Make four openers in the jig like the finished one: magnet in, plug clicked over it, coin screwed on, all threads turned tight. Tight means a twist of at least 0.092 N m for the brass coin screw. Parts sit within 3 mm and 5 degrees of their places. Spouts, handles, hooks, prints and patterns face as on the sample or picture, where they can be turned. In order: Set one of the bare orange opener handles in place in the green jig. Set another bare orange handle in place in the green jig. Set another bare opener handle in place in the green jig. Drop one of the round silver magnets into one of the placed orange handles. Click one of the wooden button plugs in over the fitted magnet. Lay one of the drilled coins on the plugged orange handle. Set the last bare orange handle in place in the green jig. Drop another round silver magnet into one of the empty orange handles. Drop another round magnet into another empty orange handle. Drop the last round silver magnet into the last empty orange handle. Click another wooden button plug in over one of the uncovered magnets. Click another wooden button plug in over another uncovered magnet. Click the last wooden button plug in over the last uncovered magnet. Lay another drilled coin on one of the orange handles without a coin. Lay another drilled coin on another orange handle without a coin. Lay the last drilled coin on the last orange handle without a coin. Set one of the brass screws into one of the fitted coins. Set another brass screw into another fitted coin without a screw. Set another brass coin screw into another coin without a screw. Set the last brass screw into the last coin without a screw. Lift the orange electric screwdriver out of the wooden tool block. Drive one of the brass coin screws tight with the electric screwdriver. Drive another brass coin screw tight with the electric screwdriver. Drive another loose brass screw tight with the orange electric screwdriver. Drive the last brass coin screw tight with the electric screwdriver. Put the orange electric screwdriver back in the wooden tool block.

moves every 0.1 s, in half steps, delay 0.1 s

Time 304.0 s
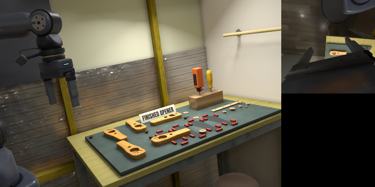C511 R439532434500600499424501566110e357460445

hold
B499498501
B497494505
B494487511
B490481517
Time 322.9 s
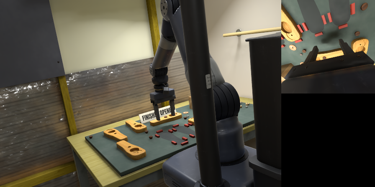C511 R515589544502600500411502455072e536471487

R397498512
R402500511
R410500511500502500500
R440498507
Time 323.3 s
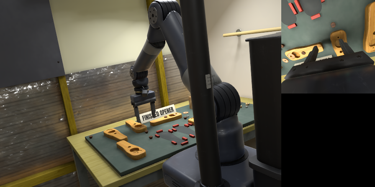C511 R493589548501600501410501456072e525477491

R466498503499500502500
R489500501
hold
R502498501
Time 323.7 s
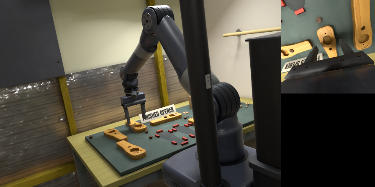C511 R483589549501600501410501456072e520480492

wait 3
R502498499
R505496497
hold
R502498499
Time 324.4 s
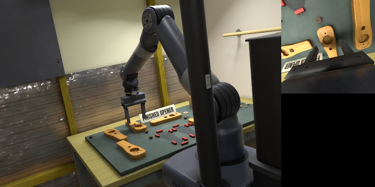C511 R484588549501600501410501456072e520479492

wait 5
R500504500
R500510500
R501522498
R502532499
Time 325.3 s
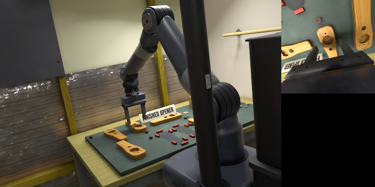C511 R483590549501600501410501456072e520480493

R502530501
R502520501
R501512498
R501508498
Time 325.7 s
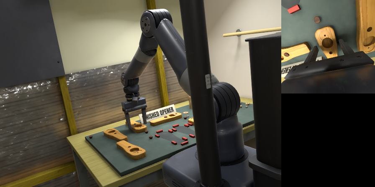C511 R483596549501600501410501456072e518482495

hold
R502500499
R502500499
hold
hold
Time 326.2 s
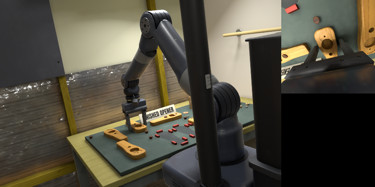C511 R483597549501600501410501456072e518483496

hold
R502498499500500500460
R502498499500500500460
R502498499500500500460
R501498498500500500460
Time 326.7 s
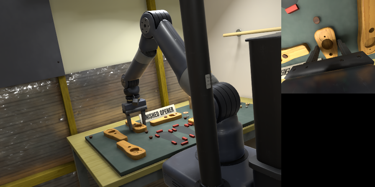C511 R483597549501600501410501456058e518483496

R500498500500500500490
R502498501500500500490
R502498499500500500490
hold
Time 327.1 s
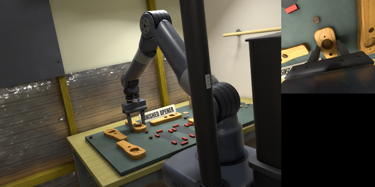C511 R483597549501600501410501456057e518483496

hold
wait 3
R502490501
R502476501
R502446499
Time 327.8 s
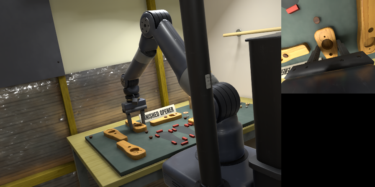C511 R483596549501600501410501456057e518483496

R502424499
R502420499
R506432500500504500500
R519458499500518500500
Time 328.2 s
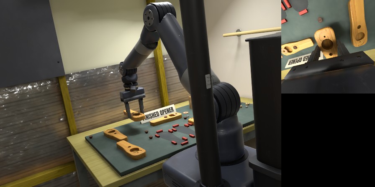C511 R484581549501600501410501457057e522477490

R535484499500534500500
R552494500500550500500
R565498499500560500500
R569498498502562501500
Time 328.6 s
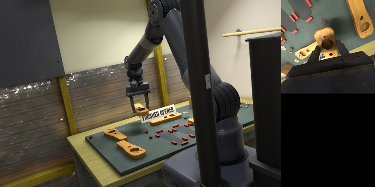C511 R492577549501600501401501485057e527474487

R569498498502564501500
R569498498500566500500
R569498498501566498500
R568498500501566498500
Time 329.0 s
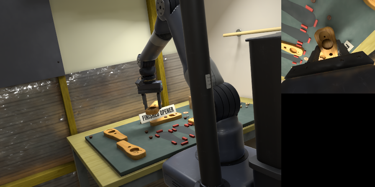C511 R507577548501600501406501535057e534471485

R566498499500564500500
R567500497500564500500
R567500497500564500500
R566498499501564498500
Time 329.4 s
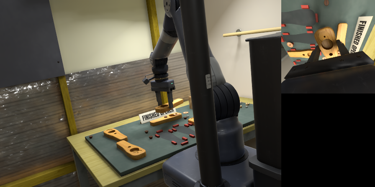C511 R522577548501600500434501575057e540469483

R568498500501566498500
R567498497500564500500
R567498497500564500500
R566498499501564498500
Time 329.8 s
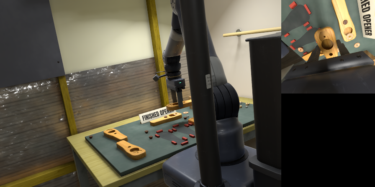C511 R537577547501600500478501598057e546467482

R568500500501564498500
R569500498501564498500
R567498497500564500500
R567498497500566500500
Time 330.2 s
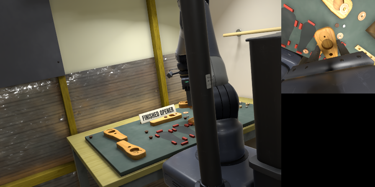C511 R551577547502600499527500596057e551467481

R567504497501566498500
R566522499501564498500
R565540499500562500500
R558554499500558500500
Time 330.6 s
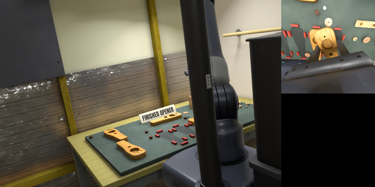C511 R566580546501600499570500571057e556467482

R551560497501550498500
R532546498501530498500
R515524500501512498500
R504508499500504500500
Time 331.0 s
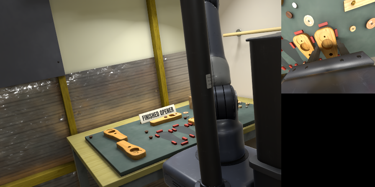C511 R575591546501600499588500547057e562471490

hold
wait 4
R498498499
hold
R498500499
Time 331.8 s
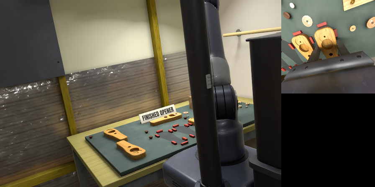C511 R575592546501600499589500546057e562472490

hold
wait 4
R501506498
R501512498
R501514498502500499500
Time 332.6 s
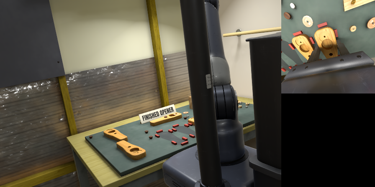C511 R575593546501600499589500546057e562472491

R500514500
R498512499500500500500
R501510498
R501508498
